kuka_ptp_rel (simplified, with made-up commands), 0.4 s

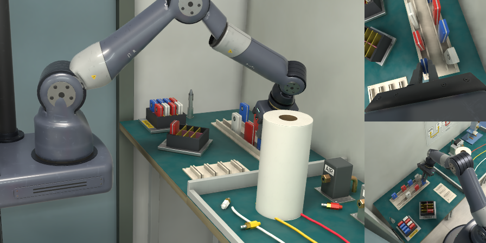R joints 15 59 60 31 72 63, 618 -32 72, 0 51 -86, 100 -1 0, 16. Torso joints 468. Base. Camera -234 -1405 677, 38 86 -34, 92 -39 3

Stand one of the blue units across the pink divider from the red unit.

PTP_REL {A1 0.00, A2 -1.13, A3 -0.07, A4 -0.16, A5 1.09, A6 0.68}
GRIP(11.8)
